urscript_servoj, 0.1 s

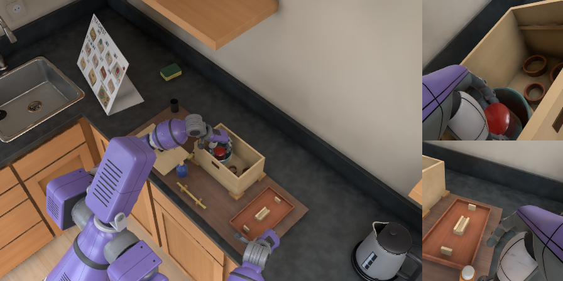R joints 117 95 -70 117 95 -64 35, 452 -352 141, 3 34 -94, 100 -8 0, 44, tips 15 17 124, 24 76 125, 6 77 125, -10 40 66. L joints 101 18 -46 76 49 -84 15, 663 60 84, 0 1 -100, -91 42 0, 45, tips 16 -16 124, 24 -76 125, 6 -77 125, -10 -43 55. Torso joints 383. Base. Camera -142 -720 1596, 43 44 -79, 72 -69 1
servoj([2.0452, 1.6547, -1.2250, 2.0407, 1.6622, -1.1156, 0.6096]) # right
rq_move(138) # right
set_thumb([0.015, 0.017, 0.124]) # right
set_index([0.024, 0.076, 0.125]) # right
set_middle([0.006, 0.077, 0.125]) # right
set_ring([-0.010, 0.040, 0.066]) # right
servoj([1.7581, 0.3201, -0.7998, 1.3277, 0.8516, -1.4660, 0.2597]) # left
rq_move(136) # left
set_thumb([0.016, -0.016, 0.124]) # left
set_index([0.024, -0.076, 0.125]) # left
set_middle([0.006, -0.077, 0.125]) # left
set_ring([-0.010, -0.043, 0.055]) # left
set_torso([0.383])
set_base([0.000, 0.000, 0.0000])

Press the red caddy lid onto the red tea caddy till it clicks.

servoj([2.0447, 1.6493, -1.2250, 2.0356, 1.6607, -1.1170, 0.6098]) # right
set_thumb([0.015, 0.018, 0.124]) # right
set_index([0.024, 0.075, 0.125]) # right
servoj([1.7388, 0.3199, -0.8062, 1.3219, 0.8451, -1.4508, 0.2562]) # left
rq_move(175) # left
set_thumb([0.019, -0.050, 0.115]) # left
set_index([0.023, -0.060, 0.122]) # left
set_middle([0.005, -0.061, 0.121]) # left
set_base([0.000, 0.000, -0.0001])
